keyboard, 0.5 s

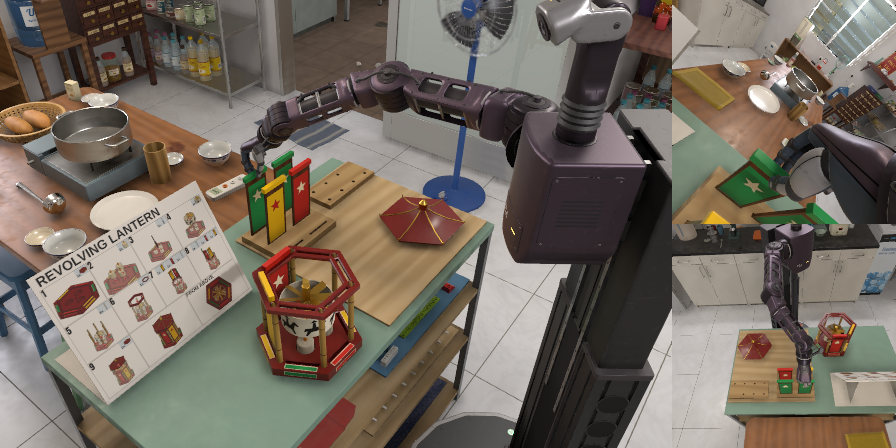R -208 838 1272, 0 100 0, -79 0 62, 8, tips 13 29 105, 20 50 106, 5 50 105, -8 34 49, -17 32 46. Base. Camera 1049, 0 62 78, 100 0 0

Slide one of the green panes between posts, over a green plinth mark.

> a1 r39 s2 q2 x8
